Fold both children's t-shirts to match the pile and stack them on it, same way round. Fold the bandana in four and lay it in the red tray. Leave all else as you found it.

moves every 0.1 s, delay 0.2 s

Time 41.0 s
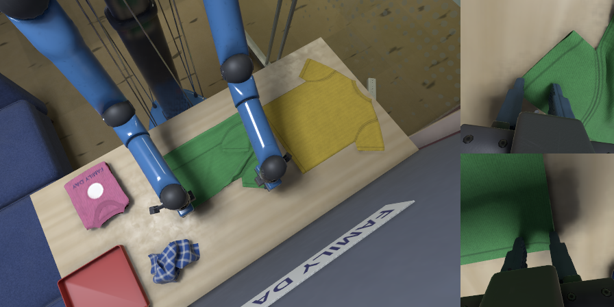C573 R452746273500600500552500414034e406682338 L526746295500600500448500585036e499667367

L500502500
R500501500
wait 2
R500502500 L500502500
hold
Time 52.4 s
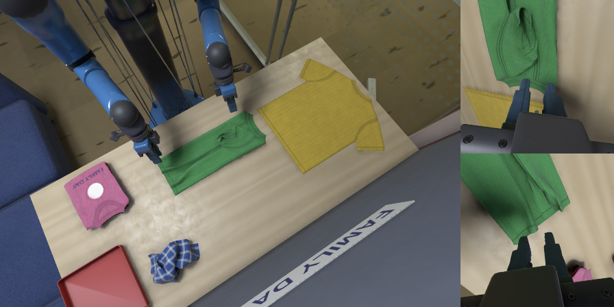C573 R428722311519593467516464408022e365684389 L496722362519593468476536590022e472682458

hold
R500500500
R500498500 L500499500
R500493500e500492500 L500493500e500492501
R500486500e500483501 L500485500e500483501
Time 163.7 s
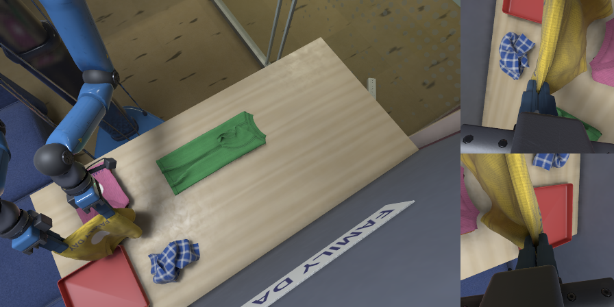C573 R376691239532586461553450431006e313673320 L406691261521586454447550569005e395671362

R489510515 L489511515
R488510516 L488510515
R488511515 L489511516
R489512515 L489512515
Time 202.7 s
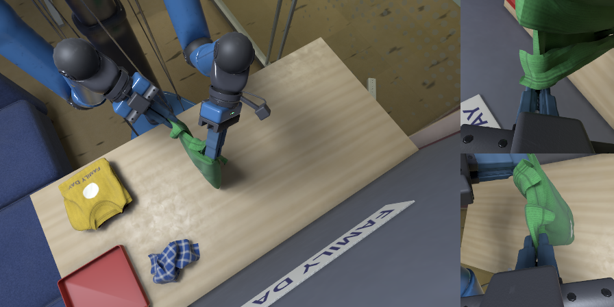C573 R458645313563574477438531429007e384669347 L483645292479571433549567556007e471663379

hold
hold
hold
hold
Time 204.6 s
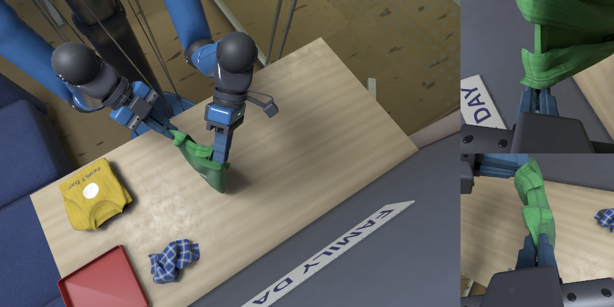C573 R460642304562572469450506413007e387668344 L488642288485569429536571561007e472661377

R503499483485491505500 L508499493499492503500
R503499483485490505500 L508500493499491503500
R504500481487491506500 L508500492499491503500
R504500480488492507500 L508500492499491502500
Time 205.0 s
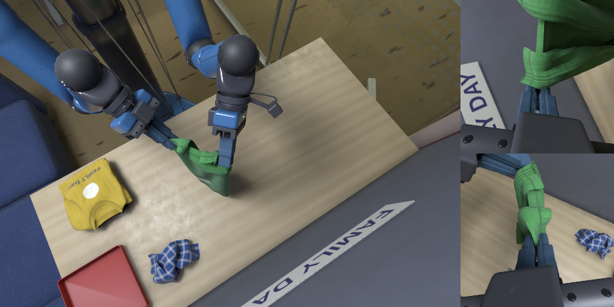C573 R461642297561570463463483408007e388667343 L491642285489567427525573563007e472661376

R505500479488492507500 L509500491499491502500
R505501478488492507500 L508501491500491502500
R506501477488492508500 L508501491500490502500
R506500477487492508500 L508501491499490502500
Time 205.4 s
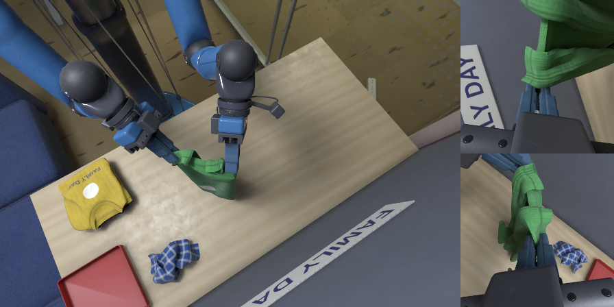C573 R463642288559569458479463410007e389666340 L495641281497566425514575565006e472660375

R506500477487492508500 L508501491499490502500
R507500478488493507500 L508500491499490502500
R507500478488493507500 L507500491499490502500
R507500479488493508500 L506500491500491502500
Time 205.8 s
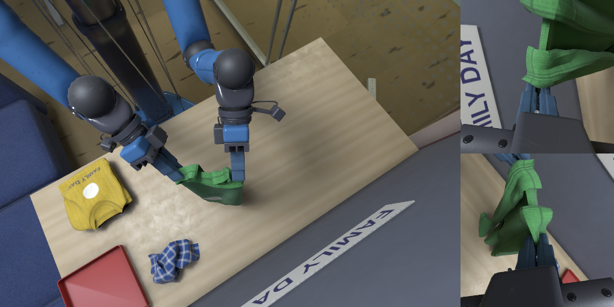C573 R466642278556567452495445417007e392664336 L499642277506566425501575566006e471659373

R507501480490494507500 L506500492499491502500
R507501480493495506500 L505501492499491501500
R507500481494496505500 L504501493499492501500
R507500482494497505500 L504500493499492502500
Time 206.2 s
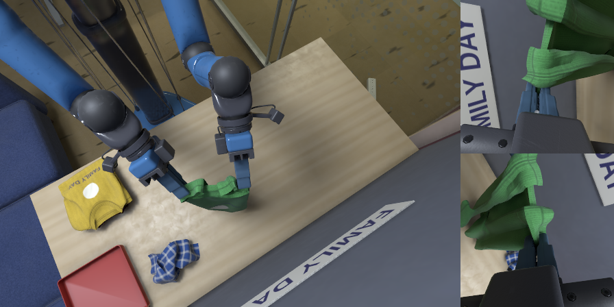C573 R469642268554565447510432427007e394662333 L502641273515565425490576564006e470658370

R507501484495498505500 L504501494499492502500
R507501484495498504500 L504501494499493501500
R506501485495498504500 L503501494499493501500
R506501486495498505500 L503501495499493501500
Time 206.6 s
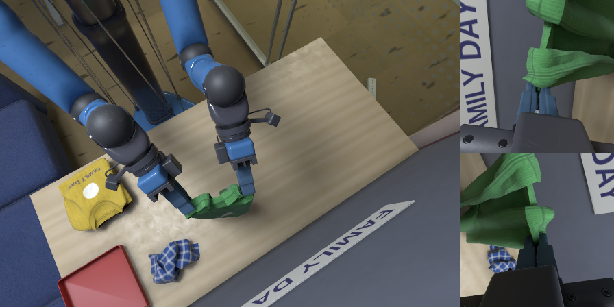C573 R472642261552565444519428433007e397659329 L503642270521565427481576562006e469657368

R505500487496498504500 L503501496499494501500
R505500488496498504500 L502501496499494501500
R505501489496498504500 L501500496500494501500
R505501490497498503500 L502500497500495501500
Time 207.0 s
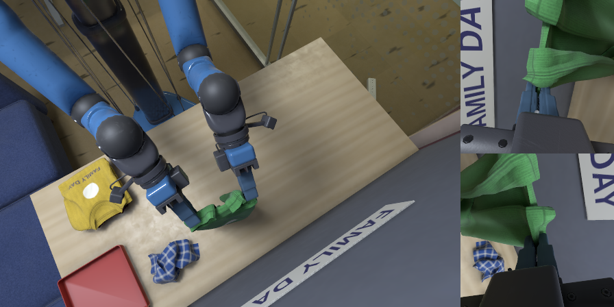C573 R475642253549565441527425440007e400656327 L505642267529564429473577558006e468656367

R504501491497498502500 L502500497499496501500
R503500493497498502500 L501501498499496501500
R502500497 L500501499
hold
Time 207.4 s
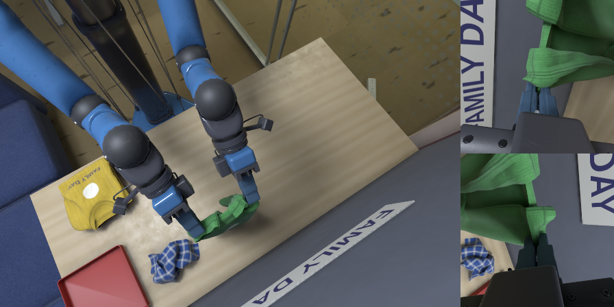C573 R477642248548564440532423444007e401654325 L506642265533564431467577555006e467655365

hold
hold
hold
hold
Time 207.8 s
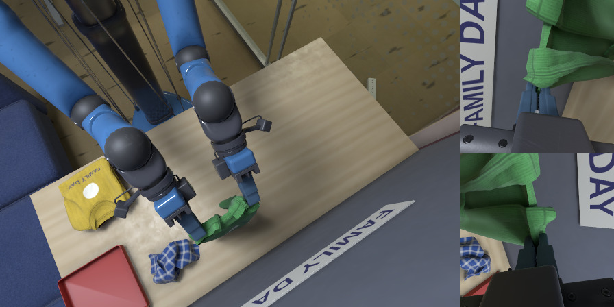C573 R478642247547564439534423446007e402654324 L506642265534564431466577554006e467655365

hold
R500501500500500501500
hold
hold
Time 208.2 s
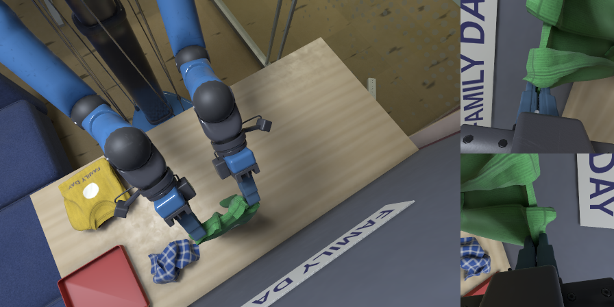C573 R478642248547564439534423446007e402654324 L506642265534564431466577554006e467655365

hold
R499500500
hold
hold
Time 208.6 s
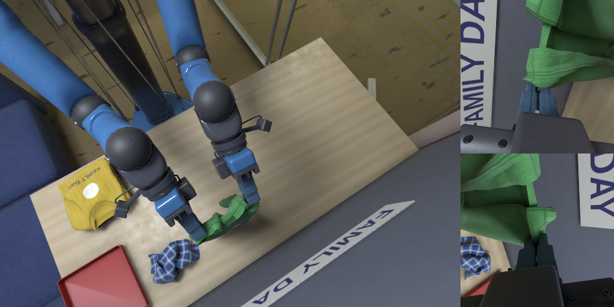C573 R478642247547564439534423446007e402654324 L506642265534564431466577554006e467655365

hold
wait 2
R500501501
R499504501 L500504501
R499508502 L499508502
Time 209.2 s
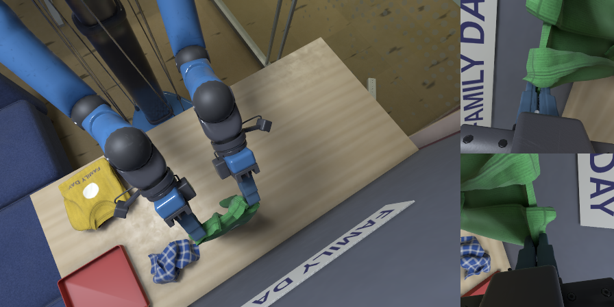C573 R478642247547564439534423446007e402654324 L506642265534564431466577554006e467655365

R498510503 L498510503
R498510504 L498510504
R497511504 L498510505
R496511505 L497511505
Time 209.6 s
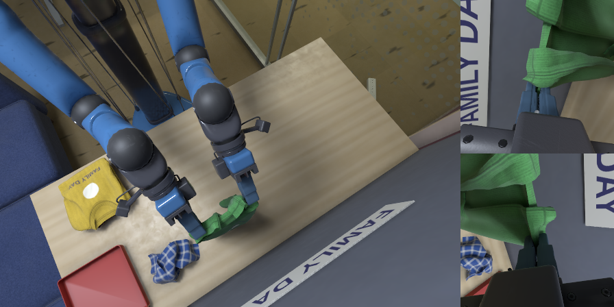C573 R477645248547564439534423446007e401655325 L506645266534564431466577555006e466656366

R496511506 L496512506
R496513506500501501500 L496513507500501500500
R495513508 L495513508501501500500
R494513510501500501500 L494513510
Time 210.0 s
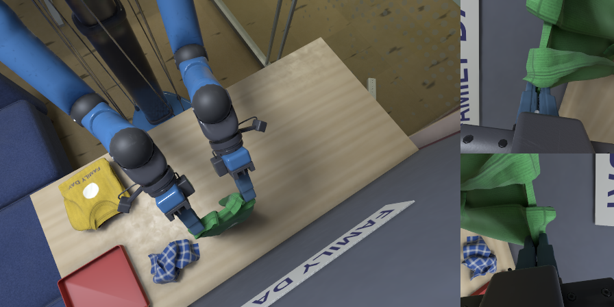C573 R476650251547564439534423445007e398658328 L504650268534564431466577555006e465659370

R493513511 L493513511501500501500
R492514512501500501500 L492514512
R491514513501500501500 L491514513501500501500
R491515514502500501500 L492515514502499501500
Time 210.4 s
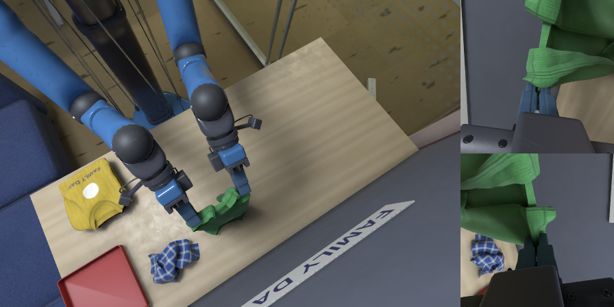C573 R473656255546565440535424444007e395661332 L502656272533565432466576556006e463662375

R492515514502500501500 L492514514502499501500
R492515513502500501500 L492515513502500502500
R492516513502500502500 L492516513502500502500
R492516514503500502500 L491516514503500502500
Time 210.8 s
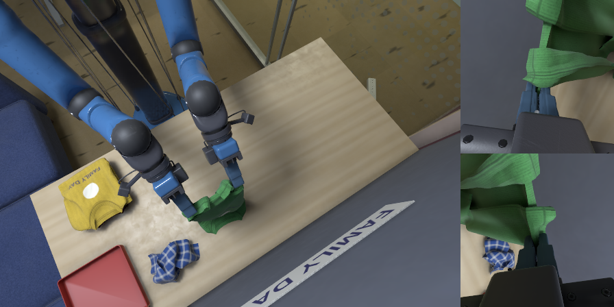C573 R469662261545568441536426442007e390665336 L498662278532568434464574558006e460666381

R491516514503500502500 L491516514503500502500
R491516514503500501500 L491516514503500501500
R491517514503500501500 L491517514503500501500
R491517515502499502500 L491517515503500502500
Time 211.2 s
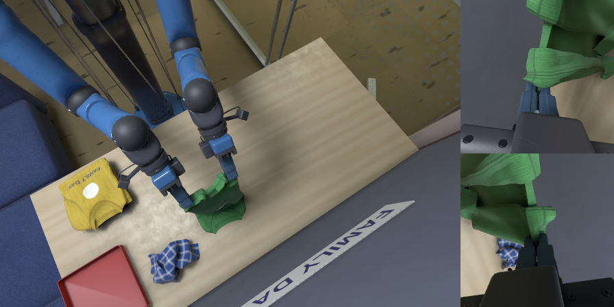C573 R466668266543571444537429440007e386667340 L495668284530571436463571560006e458668387

R491517515502499502500 L491517515502500502500
R491518515503500502500 L491518515502500502500
R490518515503500502500 L491518515503500502500
R490517514503500502500 L490517515503500502500
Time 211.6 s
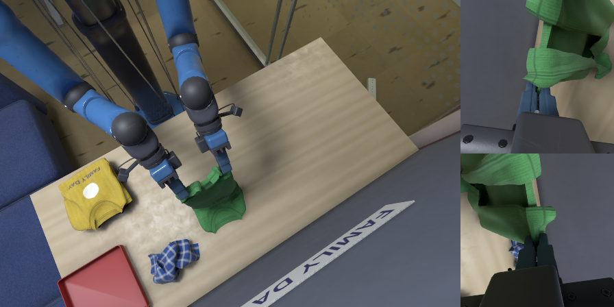C573 R462676273542574447539433437007e381670345 L490676291529574439461567563006e456671394

R490517515503500502500 L490517515503500502500
R491518515503500502500 L490518515503500502500
R491519515503500502500 L490518515503500502500
R490518516503500502500 L491518516503500502500
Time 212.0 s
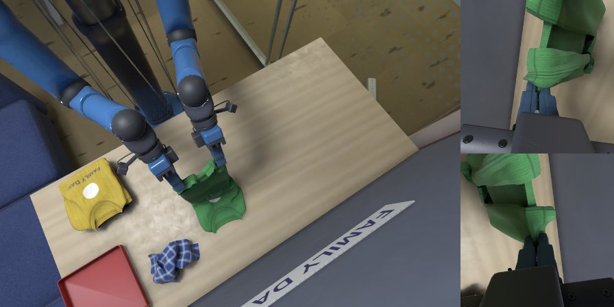C573 R458684280539578451541437434007e375672349 L486684297526577442459563566006e454673401

R490518516503500502500 L491519516503500502500
R490519516504500502500 L490519515503500502500
R490519515504500502500 L490518515503500502500
R490518515503500502500 L490518516503500502500
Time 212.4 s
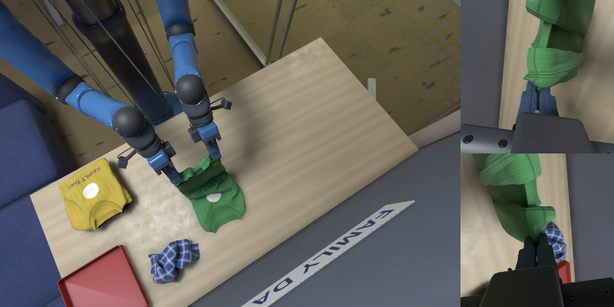C573 R454690286537580454543441432007e370673354 L483691304524580446458559568006e452674408

R490519516503500502500 L490519516503500502500
R490518516503500502500 L490519516503500502500
R490519516503500502500 L490519516503500502500
R490519516 L490519516503500502500
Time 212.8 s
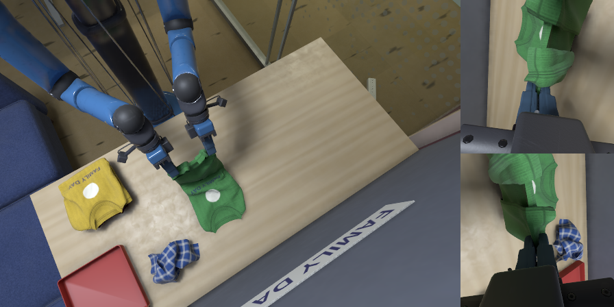C573 R449700294535584459544446428007e364674358 L478699311522584450456554571006e450674415

R490519515502500501500 L490520516503500502500
R490519515503500502500 L491519516503500502500
R490520516503500502500 L491519516
R490520516503499502500 L491519516502500501500
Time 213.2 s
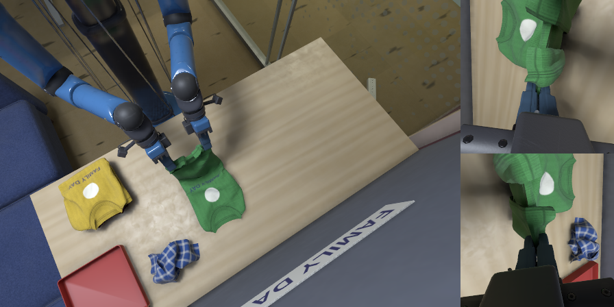C573 R445708301533586461545450427007e358675362 L473708318519586453454550574006e449674422

R490519515 L490519516503500502500
R490519515502500501500 L490519515503501502500
R490519515503500502500 L491519515502501502500
R491518514503500502500 L491519515502500502500
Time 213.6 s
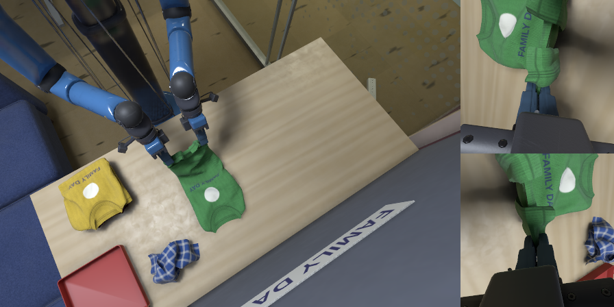C573 R440716307531588465547453425007e353674364 L469716325517588456453546575006e448674429

R491518514503500501500 L491518514502500501500
R491518515502500501500 L492517514502500501500
R491517514502500502500 L492517515503500502500
R491516513502500502500 L491517514
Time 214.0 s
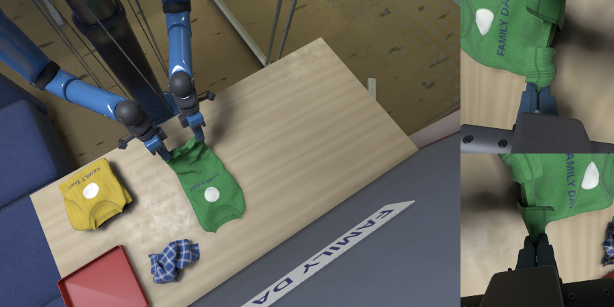C573 R436724314529590468548457423007e348674367 L465724332515590459453543577006e448673435

R491516513502500501500 L492516513502500501500
R491516513502500501500 L492516513503500501500
R492515513503500501500 L492515512502500501500
R492515513 L492515512502500502500
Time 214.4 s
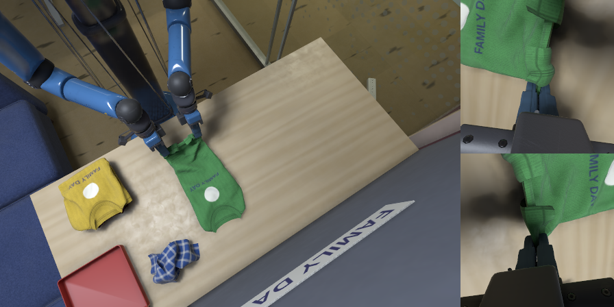C573 R432731320527592471549461422007e343673368 L462731338513592462452539578006e448672439

R493515512502500501500 L493515513
R493515511502500501500 L493514512501500501500
R493514511502500501500 L493513511502500501500
R493512511 L493512511
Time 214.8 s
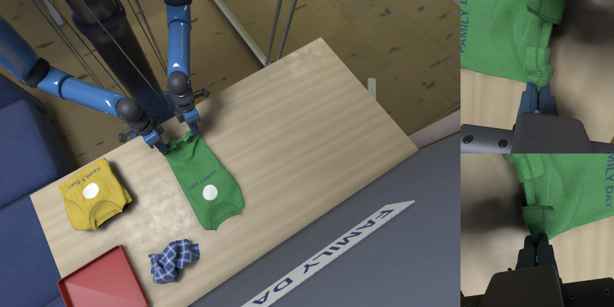C573 R429737325526593474549464421007e340673368 L458737343512593465451536579006e448671443

R494508509501500501500 L494509510
R494507509 L495507509501500501500
R494506509 L495506508
R494505508 L495505508
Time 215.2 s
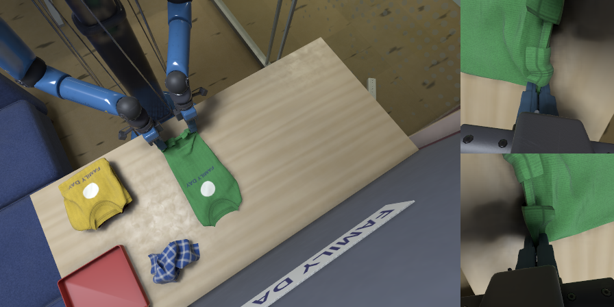C573 R427741330525594475549466420007e337672368 L456741348511593466451535580006e450670446

R496504507 L495504508
R496503506 L496503507
R496503506 L496503506
R497502506 L497502505
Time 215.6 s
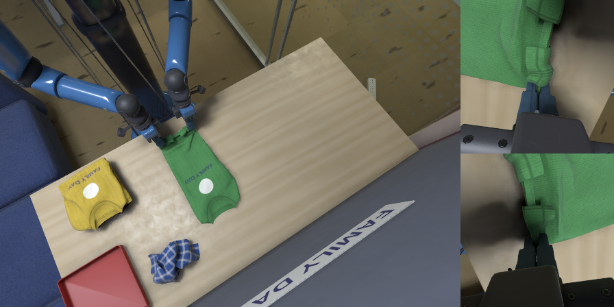C573 R424743333525594475550466420007e335671368 L453743351510594467451534580006e451670448

R498502503 L498502503
hold
L500501500
hold
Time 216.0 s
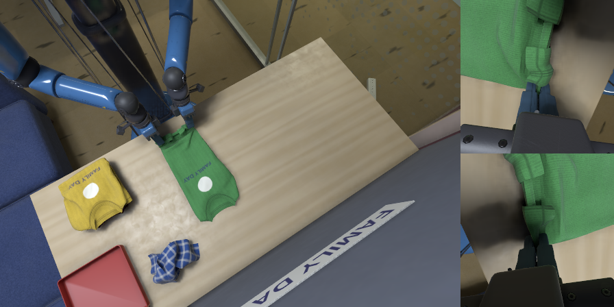C573 R423744335525594475550466420007e333671368 L452744353510594467451534580006e452669450

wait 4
R499501501502500502517 L500501501502500501518
R499501502505500503500 L499501502505500503500
R499501502506500503500 L499502502506500504500
R498502502506500504500 L499502502506500504500
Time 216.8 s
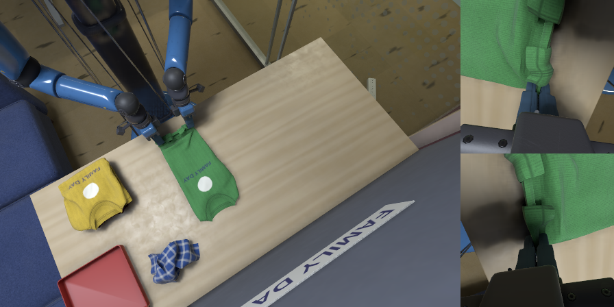C573 R423744335523595477550468419007e333671368 L452744353509594469450532581006e451669449

R499501502506500504500 L498501502506500503500
R500501502506500503500 L498501501506500503500
R499501502506500503500 L499501502506500504500
R498501502506500504500 L499501502506500504500
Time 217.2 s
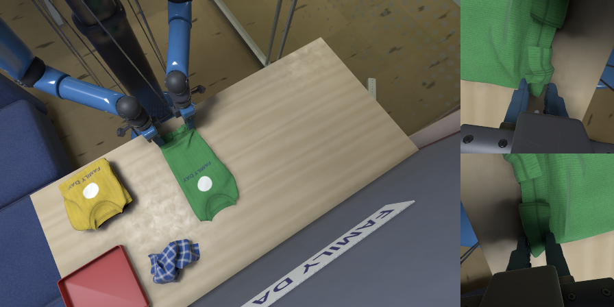C573 R423744336519597486551479417024e337672368 L451744354504597477449522583024e450670446

R498502503506500505500 L498503503506499503500
R497504505507500505500 L497504505507499503500
R496504506507500506500 L496503506508500504500
R496502506506500506500 L496502506508500504500
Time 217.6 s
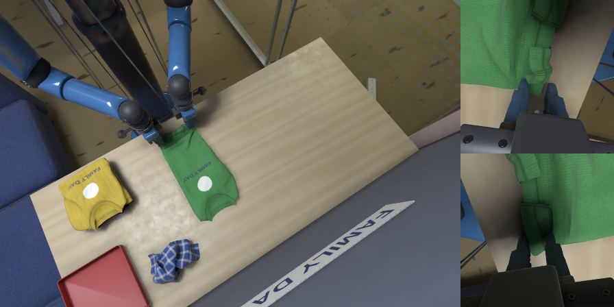C573 R422744337512599496553490416024e340673368 L451745355499599487447511584024e449671442

R496501506504500503500 L496502507505500502500
R496501507502500501500 L496501506502500501500
R496501507 L495501507
R495501507 L495501508
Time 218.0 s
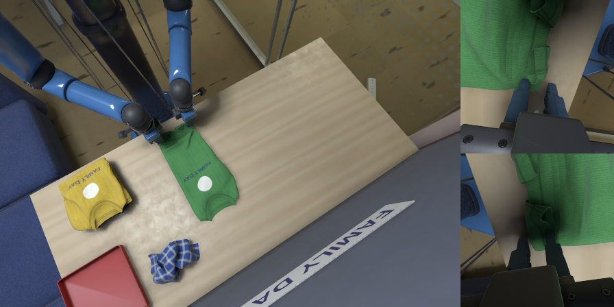C573 R420745340506600503553500415024e343673368 L449745358495600496447501585024e448672439

R495501508 L495501508
R495502508 L495502508
R495502507 L496501507
R495501508 L496501508
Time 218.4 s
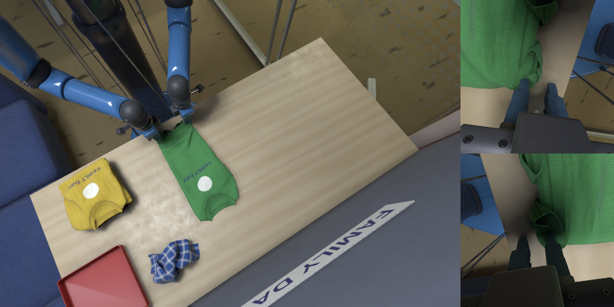C573 R418745343506600504553500415024e341673368 L447745361494600496447500585024e449672442

R495500509 L495501508
R495500508 L495500508
R497496504 L497496505
R499492501 L499492502
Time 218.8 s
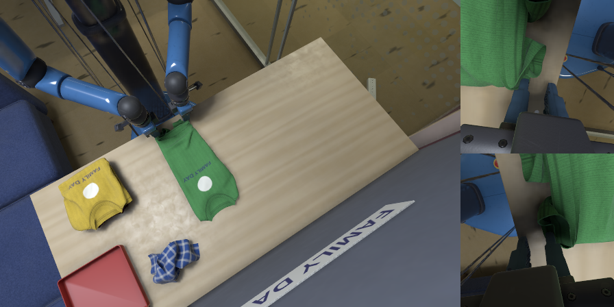C573 R416745347506600504553500415024e338672368 L445745365494600496447500585024e450671445

R501488500 L500488499
R501487499 L501487498
R501486498 L502486497
R502485497 L502485497
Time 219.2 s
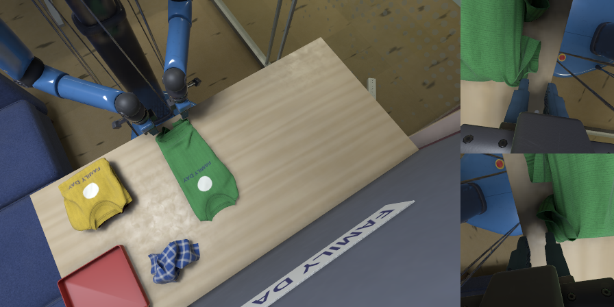C573 R416741348506600504553500415024e336672368 L445741365494600496447500585024e450670447

R503486496 L503486497
R503488495 L504488496
R503491494 L504491495
R505495492500500500526 L505495493500500500526
